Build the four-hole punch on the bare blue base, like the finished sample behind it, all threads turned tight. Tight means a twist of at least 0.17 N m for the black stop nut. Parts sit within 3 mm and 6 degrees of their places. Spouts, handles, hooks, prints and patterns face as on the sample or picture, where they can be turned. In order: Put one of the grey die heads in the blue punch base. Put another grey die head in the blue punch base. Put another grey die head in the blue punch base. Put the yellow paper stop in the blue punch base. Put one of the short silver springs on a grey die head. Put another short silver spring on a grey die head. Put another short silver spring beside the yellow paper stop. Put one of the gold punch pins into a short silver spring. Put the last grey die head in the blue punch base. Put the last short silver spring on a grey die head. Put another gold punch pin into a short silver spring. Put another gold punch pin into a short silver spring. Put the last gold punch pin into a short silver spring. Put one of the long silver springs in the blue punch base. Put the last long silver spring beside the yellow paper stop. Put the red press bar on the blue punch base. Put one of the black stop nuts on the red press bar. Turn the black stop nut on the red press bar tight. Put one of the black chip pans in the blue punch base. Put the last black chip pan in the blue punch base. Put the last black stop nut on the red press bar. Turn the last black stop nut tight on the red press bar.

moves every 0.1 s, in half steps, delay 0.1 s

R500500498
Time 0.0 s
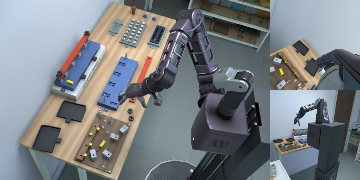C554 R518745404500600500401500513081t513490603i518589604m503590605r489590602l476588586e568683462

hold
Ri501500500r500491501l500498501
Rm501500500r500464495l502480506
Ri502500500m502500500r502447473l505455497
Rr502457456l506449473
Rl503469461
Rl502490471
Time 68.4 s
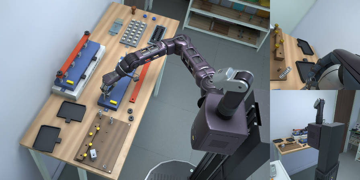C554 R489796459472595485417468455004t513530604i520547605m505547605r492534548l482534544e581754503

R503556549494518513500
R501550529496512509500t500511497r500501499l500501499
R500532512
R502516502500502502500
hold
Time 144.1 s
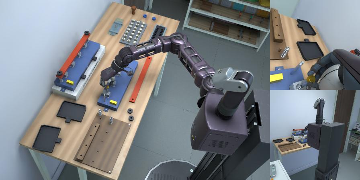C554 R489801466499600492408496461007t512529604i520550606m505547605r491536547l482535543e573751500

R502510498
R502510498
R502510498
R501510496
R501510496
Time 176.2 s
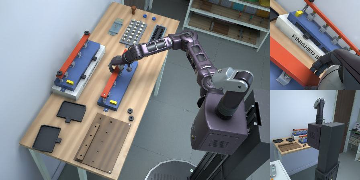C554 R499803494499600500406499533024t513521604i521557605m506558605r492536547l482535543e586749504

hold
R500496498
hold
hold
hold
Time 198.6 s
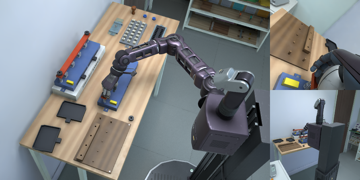C554 R492802454500600500439500421037t512515605i520564606m506565606r492534555l482532550e565751496

R465498514500494500500m499498500e471504483
R477496514500462500500m500496499
R491498504500426500500m500497499
R500502498500406500500e432504449
R501500496500408500500e429482443
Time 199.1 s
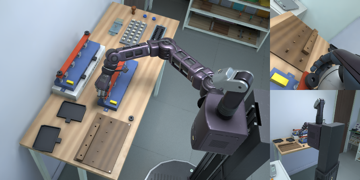C554 R486802456501600500470500405037t512515605i520564606m506564606r492534555l482532550e553753488

R501496496500440502500e451474459
hold
R504498501
hold
hold
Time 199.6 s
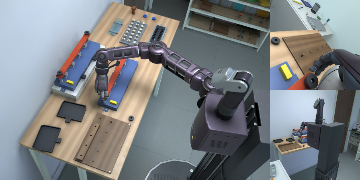C554 R486802456500600499505499400036t512515605i520564606m506564605r492534555l482532550e547750483

Rt500511500i500493500m500489500
hold
Rt500505500i500493500m500494500
Rt500501499i500497499m500498499
Rt502517494i499491497m499491496r500500499
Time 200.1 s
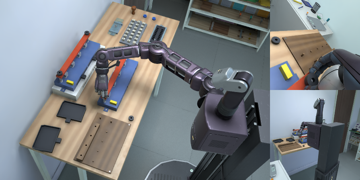C554 R486802456500600500504500400023t512521605i520557606m506557606r492534555l482532550e547750483

Rt504532486i498485494m499484492r500500497l500500498
Rm499484493
Rt504531486i498485495m499483492l501500498
R500496498502506500500t505534483i498483494m499481491r500500498l501501498
R500496498502514500500t505537480i498481493m499479490r500500498e508486510
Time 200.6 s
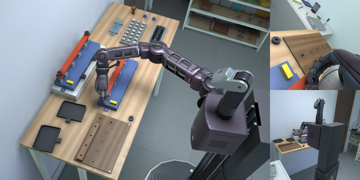C554 R486802456500600500503500400018t513525604i520555605m505556605r492534552l483533547e548750483

R500498498500522500500r500500498l500500498
R500498498500524500500t505534483i497483494m498480491r500500498l500500498
R500498498500530500500t505530486i496487495m498483492r500500498
R500498498500540500500t505526489i497489496m499485494r500500498l500501498
R500498498500546502500t504522492i497490497m501488495r500501498
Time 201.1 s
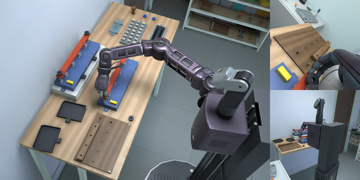C554 R486802456501600500478500402018t511525604i521555605m504556605r492534549l482533544e553748488

R500498500502548502500t504520493i498491497m500489495
R500498498502550500500t504518494l500501499
R500498500500550500500t505517494i498492497r500501499
R500498500500550500500t506520493i498491497m500488495
R500498500500550500500t507524490i497489496m500486494
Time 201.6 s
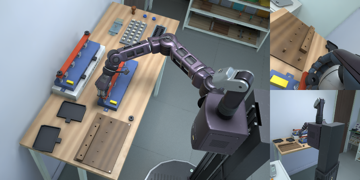C554 R486802456500600500440500420019t510524604i521555605m505556605r492535547l482535543e561746494

R500498500500542502500t508530487i497485495m500483493r499501499
R500496498500530502500t509531485i497483494m500483492e511482504
R500496498500520500500t510533485i497482494m499481492
R500498498500518500500t511531486i496483494m499482492
R500498500502518500500t512529487i496485495m499483493
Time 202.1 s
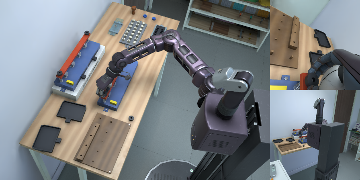C554 R486802456500600500421500439017t507525604i522553605m505555605r491536547l482535543e563742496

R502498500502518500500t513525490i496488496m500487495
R502498500500516500500t513520493i497490497m498489496
R502498500500516500500t513516495i497492497m499491496
R502498500500518500500t511513497i497494498m499492497
R500498498502518500500t510511497m500493497e498484498
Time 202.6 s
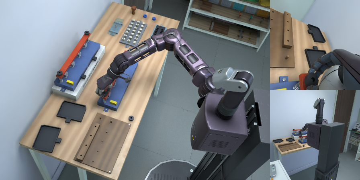C554 R486802456500600500413499451019t509524604i521555605m506556605r491536547l482535543e564741496

R502498498502518500500t510512497m499492497
R502498498500516500500t511517494i498491497m499490496
R502498498500518500500t512523492i498488496m499488495
R502498498500518500500t513527489i498486495m499486494
R502498498500498500500t513529487i497484494m499485493
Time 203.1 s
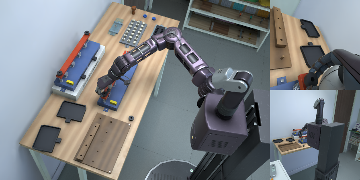C554 R486802456499600500407500464018t509524604i520555605m505555605r491536547l482535543e564739496

hold
hold
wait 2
Rt514530486i498483494m500485493
R503498496500510500500t514537480i498479492m500481491
R503496496500520500500t514537479m500481490
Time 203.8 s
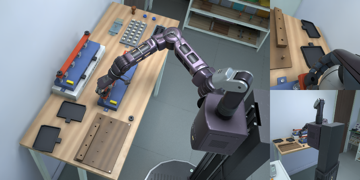C554 R486802456500600500408499460017t509525604i520555605m504554605r491536547l482535543e564739496

R503496494500524500500t514536480
R503496494502526500500t515534482m499482491
R503496494502526500500t516532484i495481492m498483492
R503496494500526500500t516530486i495483493m498484493
R503496494500526500500t517528488i495484494m499486494
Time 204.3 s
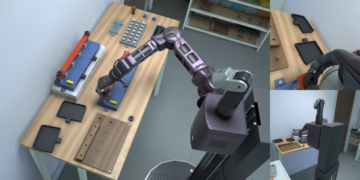C554 R486802456500600500402500480017t508525604i522554605m505554605r491536547l482535543e564739495

R501496494500526500500t516526489i495484494m500488495
R501496494500518500500t516524490i495485494m501489495
Rt516523491i496486495m500490496
hold
Rt516525490
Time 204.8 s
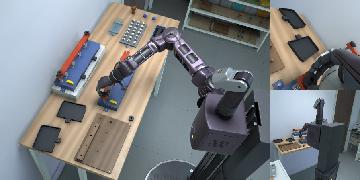C554 R486802457500600500400500493017t508524604i521555605m504553605r491536547l482535543e563739495

Ri496485494m500489495
Rt511516495i497491497m501493497
Rt502503500i500498500m500499500
Rt500498500i501502500m500502500
Rt501496500i500504500m500503500
R503498494t503492500i500508500m500507500r500499501l500500501
Rt505490500i499509500m501510500l501498502
Rt504494500i499505500m501507500r500498505l500498504
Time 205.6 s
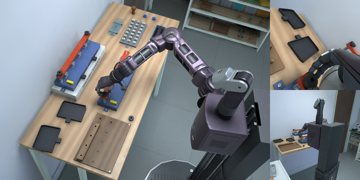C554 R486802456500600500400500494030t509518604i521561605m504560605r491535547l482535543e563739495

Rt503498500i499501500m501502500r500499504l500499503
R502492498
R502476498t501501500r500500502l501500501
R502462498l501500501
R500458498r500500502l500500501e506480501
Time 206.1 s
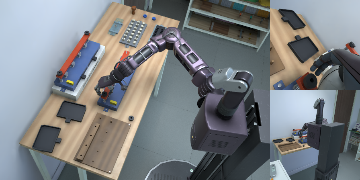C554 R486799456500600500400500494037t512514604i520564605m505564605r491534552l482533547e563737495

R500466498l500500501e502480498
Rr500500502l500500501
Rl500500501
Rl500500501
Rr500500501l501500501
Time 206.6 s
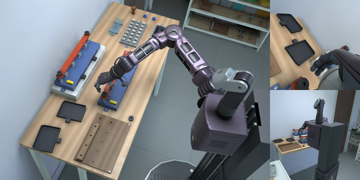C554 R486794456500600500400500494037t512515604i520564605m505564605r491534555l482533549e564735495

Rl501500501
B505495506
Rl500500501 B516486518
B528475533
B537468542
R491506504 B540466545
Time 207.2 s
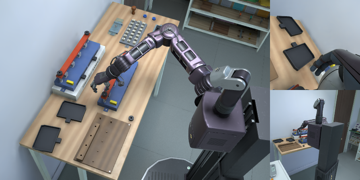C554 R476793455499600500401499487036t512515604i520564605m505564605r491534555l482533550e546735501

B537468542
B528475534
B516486519
hold
hold
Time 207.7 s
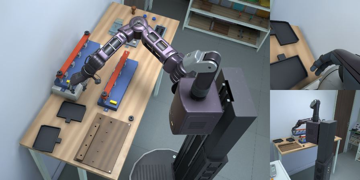C554 R454794453500600500403500476036t512515604i520564605m505564605r491534555l482533550e524734505

hold
hold
hold
hold
hold
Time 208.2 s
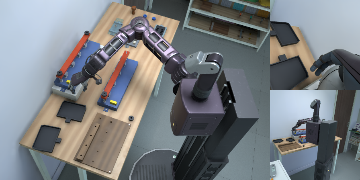C554 R455794453500600500403500476036t512515604i520564605m505564605r491534555l482533550e524735505

hold
hold
hold
R499504494500494500500
R496508487500486500500
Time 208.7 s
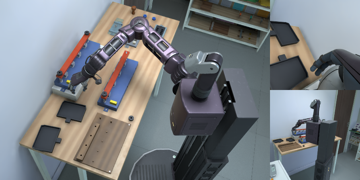C554 R455794453500600500403500476036t512515604i520564605m505564605r491534555l482533550e524735505

R491514480502478500500
R488516474502472500500
R487520471502466498500
R487522469500464498500
R487524469500464500500
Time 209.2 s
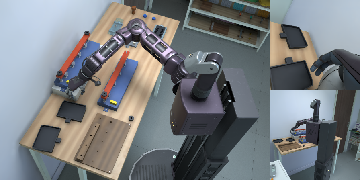C554 R452798447501600501411501454036t512515604i520564605m505564605r491534555l482533550e519737501

R487524469502464500500
R487522469502464498500
R487522469502462498500
R487522469502462500500
R487524471502464500500
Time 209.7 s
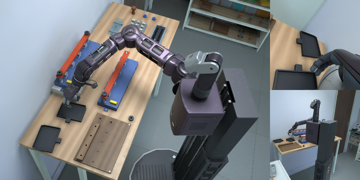C554 R448804440502600503431503428036t512515604i520564605m505564605r491534555l482533550e513743494

R487524469502464498500
R487522469500464498500e475528461
R487522469500462500500
R487522469502462500500
R489522472502466500500
